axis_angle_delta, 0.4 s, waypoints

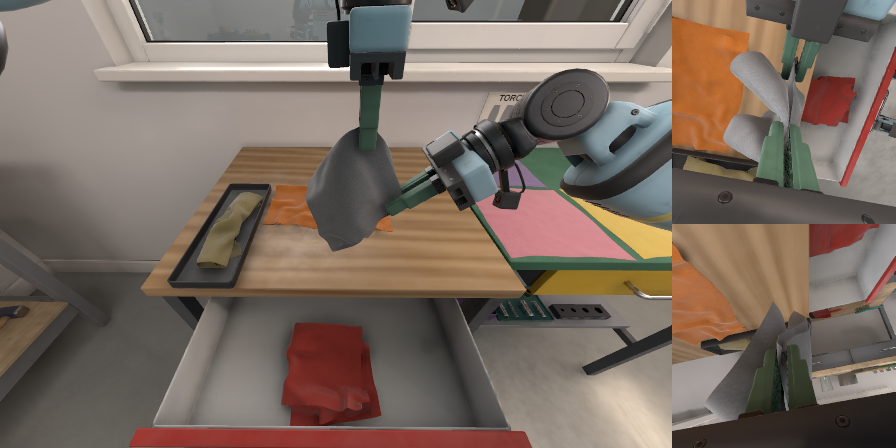R 534 -90 930, 0 77 -64, -100 1 0, 8. L 539 -40 1031, 0 -3 -100, -100 4 0, 4. Base. Head 0 42. Camera 247 0 1147, 74 0 -67, 0 -100 0

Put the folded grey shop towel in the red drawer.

right position: 0.0 -0.7 0.6; rotation: -0.98 0.00 -0.19 2.5; gripper: 0.5
left position: 0.0 0.3 0.0; rotation: -0.98 0.00 0.20 2.6; gripper: 0.0
base: 0.0 0.0 0.0
